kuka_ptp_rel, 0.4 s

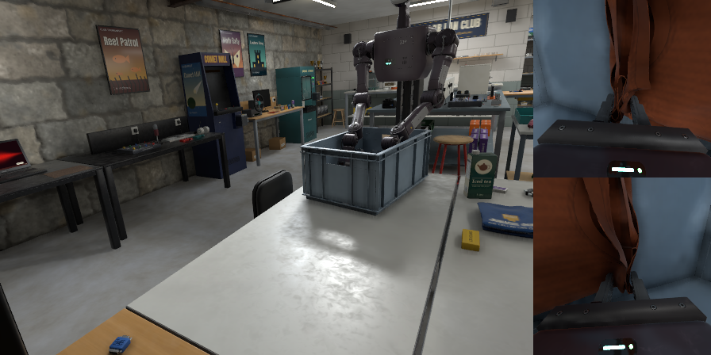R joints 16 -8 -13 46 13 -46 97, 543 -103 47, 30 -1 -95, 95 -4 30, 31. L joints 19 -2 -21 45 0 -47 108, 552 113 45, 30 -1 -95, -95 4 -30, 30. Torso joints 930. Base. Camera 2002 687 589, -70 -65 -30, -66 75 -8

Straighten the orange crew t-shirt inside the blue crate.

R: PTP_REL {A1 2.24, A2 -0.24, A3 0.38, A4 -3.75, A5 -0.43, A6 3.92, A7 0.49}
L: PTP_REL {A1 2.31, A2 -0.69, A3 -0.26, A4 -4.14, A5 0.88, A6 4.02, A7 -0.28}
